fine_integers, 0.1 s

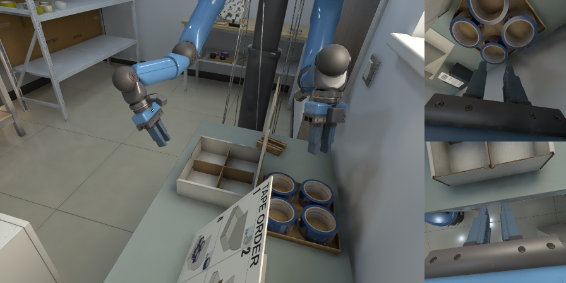R 656 -234 103, 0 50 -87, 100 0 0, 22. L 683 228 213, 34 12 -93, -52 85 -8, 30. Base. Camera 1283 68 607, -79 -17 -59, -26 96 7
65566,-23392,10299,-19273,-19298,-5170,2193,68307,22820,21281,-7717,26621,357,3041,0,0,0

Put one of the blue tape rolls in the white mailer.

65566,-23403,10296,-19280,-19296,-5142,2193,67735,24978,16022,-8756,26834,784,3041,4,23,1
